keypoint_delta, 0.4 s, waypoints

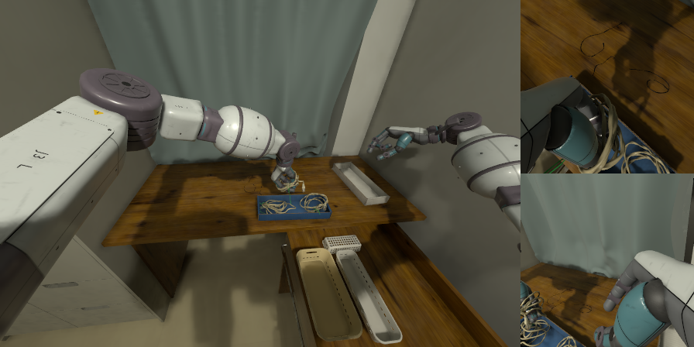R 480 349 636, -66 74 -12, -36 -16 92, 13, tips 22 34 153, 23 82 155, 9 54 92. L 152 507 615, 65 76 2, 72 -61 -33, 0, tips 16 -59 150, 30 -59 153, 4 -66 155. Base. Head 0 36. Camera 749, 0 58 81, 100 0 0

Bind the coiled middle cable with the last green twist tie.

R500500500t500500500i500501500m500499500 L501502500t508481491i498516492m502511494 B500500500
